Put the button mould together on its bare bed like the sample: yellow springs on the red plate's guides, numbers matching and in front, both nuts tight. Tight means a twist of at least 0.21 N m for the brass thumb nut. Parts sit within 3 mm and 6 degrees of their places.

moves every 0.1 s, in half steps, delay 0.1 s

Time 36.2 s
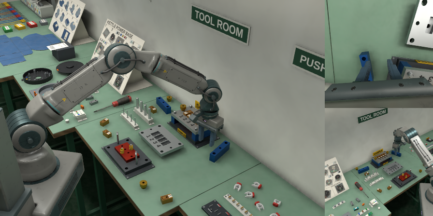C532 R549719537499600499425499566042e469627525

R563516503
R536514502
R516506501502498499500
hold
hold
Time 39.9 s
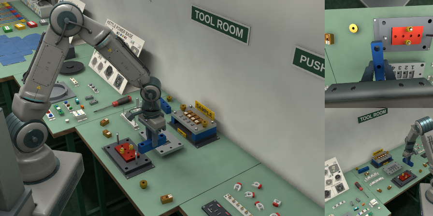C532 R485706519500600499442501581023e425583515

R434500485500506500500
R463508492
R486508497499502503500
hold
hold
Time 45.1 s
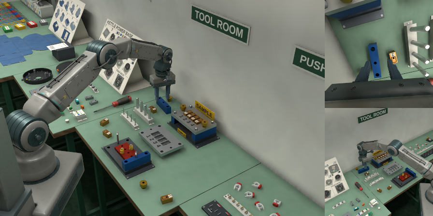C532 R500721623499600499410499456042e446636560

R503512512502496499500
hold
hold
hold
hold
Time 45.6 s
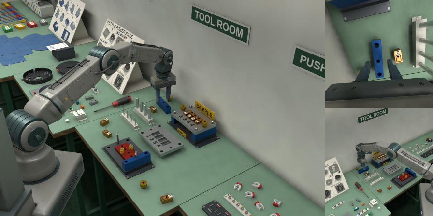C532 R501722625500600500411500455042e446639561

R500512500
R503524501
R503530501
R502526499
R500518500
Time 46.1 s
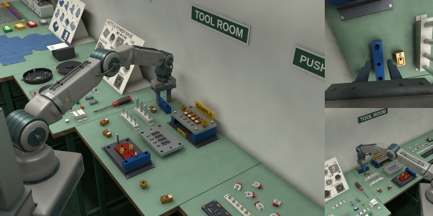C532 R501728625500600500411500455042e447642561

R500512500
hold
hold
R500500500500500500460
R500500500500500500460
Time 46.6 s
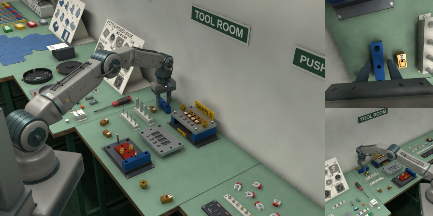C532 R501729625500600500411500455034e447643561

R500500500500500500466
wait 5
R500484500
R498468497500502500500
R489442483500510500500
R479424466500518500500e471412486
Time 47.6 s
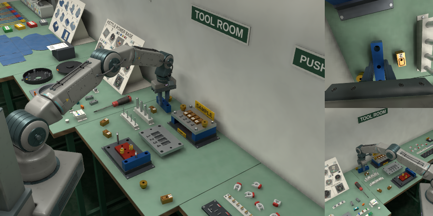C532 R501725624500600500410500456023e446637560

R467422448500528500500e459392475
R457434433498536501500
R453446423498540501500
R452454419498544501500
R448462417498546501500
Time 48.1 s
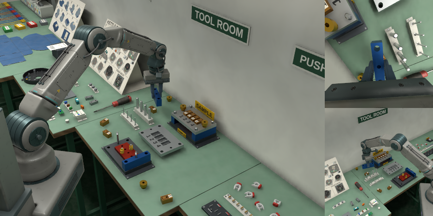C532 R491708608500600500401500485023e433609550

R447468415498546501500
R447474412500546500500
R446478413500548500500
R445482412498548501500
R445488412498548501500
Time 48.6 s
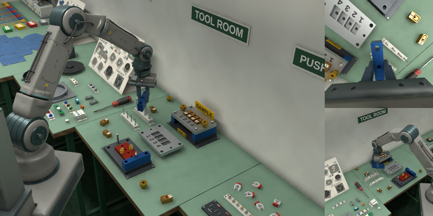C532 R477700584500600501404500529023e419590536

R446492411498548501500
R446496411498548501500
R445502412498548501500
R447508415497546499500
R453520423497542499500
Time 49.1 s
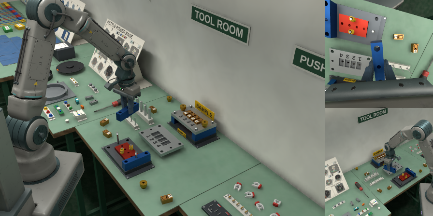C532 R462700560500600500427500568023e408580522

R460530435500536500500
R476530458500522500500
R488524479498510501500
R495514493
hold
